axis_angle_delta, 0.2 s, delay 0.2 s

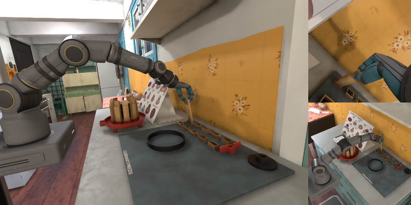R 721 -11 129, 23 0 -97, 97 0 23, 2, tips 12 32 104, 14 47 104, 3 47 105. Base. Camera 357 -641 282, 29 93 -20, 95 -31 -8

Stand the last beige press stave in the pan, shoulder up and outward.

position: -1.0 0.0 2.8; rotation: 0.40 0.90 -0.15 0.2; gripper: 0.0; thumb: 0.4 2.6 -1.3; index: 0.3 -1.7 -0.8; middle: 0.1 -1.0 -0.5
base: 0.0 0.0 0.0
